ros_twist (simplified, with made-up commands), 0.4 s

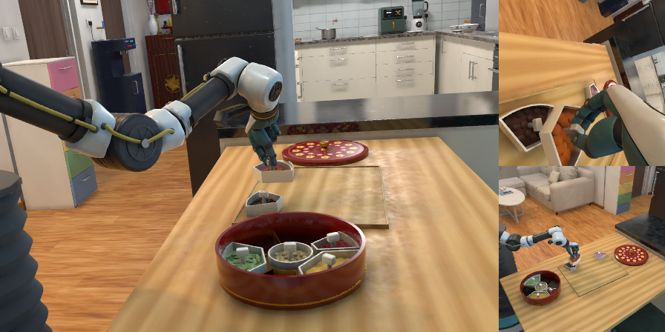R 694 -224 897, 28 -19 -94, 53 85 -1, 7, tips 15 35 124, 24 57 126, 6 57 125, -10 43 56, -22 42 51. Base. Camera -219 -863 1215, 76 58 -28, 59 -80 -8

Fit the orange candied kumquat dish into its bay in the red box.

twist: {linear: {x: -0.152, y: -0.170, z: 0.005}, angular: {x: 0.00, y: -0.03, z: 0.76}}
gripper: {position: 0.000}
thumb: {thumb_x: 0.000, thumb_y: 0.000, thumb_z: 0.000}
index: {index_x: 0.000, index_y: 0.000, index_z: 0.000}
middle: {middle_x: 0.000, middle_y: 0.000, middle_z: 0.000}
ring: {ring_x: 0.000, ring_y: 0.000, ring_z: 0.000}
little: {little_x: 0.000, little_y: 0.000, little_z: 0.000}
cmd_vel: {linear: {x: 0.000, y: 0.000}, angular: {z: 0.000}}
